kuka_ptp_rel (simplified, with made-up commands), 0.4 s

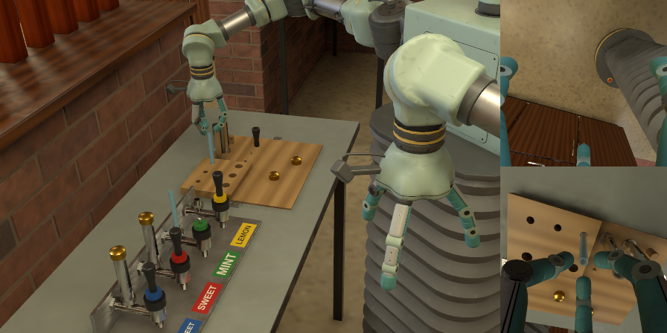R joints 72 96 -92 85 -110 83 -63, 286 -667 129, 0 0 -100, -89 -46 0, 26, tips 0 -21 147, 18 10 147, -18 10 147. L joints 102 48 -79 120 -119 129 -61, 399 213 354, 0 0 -100, 0 -100 0, 142, tips 0 82 147, 71 -41 147, -71 -41 147. Torso joints 459. Base. Camera 862 665 849, -40 -76 -51, -87 50 -6

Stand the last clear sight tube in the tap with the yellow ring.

R: PTP_REL {A1 -1.88, A2 -1.63, A3 -3.03, A4 -1.76, A5 3.17, A6 -6.02, A7 1.62}
R: GRIP(26.1)
L: PTP_REL {A1 -0.01, A2 -0.05, A3 -0.04, A4 -0.08, A5 -0.02, A6 -0.01, A7 -0.04}
